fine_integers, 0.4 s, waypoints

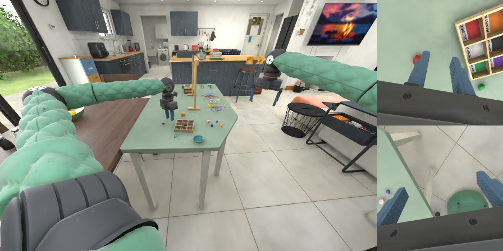R 908 160 190, 0 0 -100, 0 -100 0, 110. L 607 607 54, 0 0 -100, -1 -100 0, 33. Camera 131 62 469, 64 52 -56, 63 -78 0
90847,16017,18990,31392,-26,-32,11000,60698,60701,5437,31372,-207,59,3350

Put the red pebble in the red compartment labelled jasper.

90854,15968,18999,31398,-27,-17,11000,57544,64570,4533,31387,-537,3,3350
